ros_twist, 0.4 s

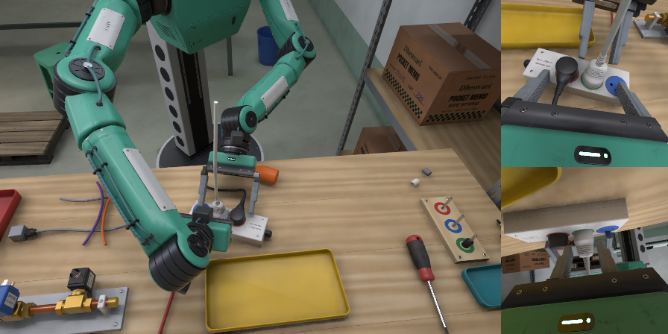R 619 -449 72, -44 67 -60, -83 -56 -2, 40. L 606 -403 48, 49 -69 -53, -82 -57 -1, 110. Camera 931 -661 643, -46 48 -75, 72 70 1

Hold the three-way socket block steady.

right_twist: {linear: {x: 0.019, y: -0.025, z: 0.012}, angular: {x: 0.00, y: 0.00, z: 0.03}}
right_gripper: {position: 0.040}
left_twist: {linear: {x: 0.000, y: 0.001, z: 0.000}, angular: {x: 0.00, y: 0.00, z: 0.00}}
left_gripper: {position: 0.110}
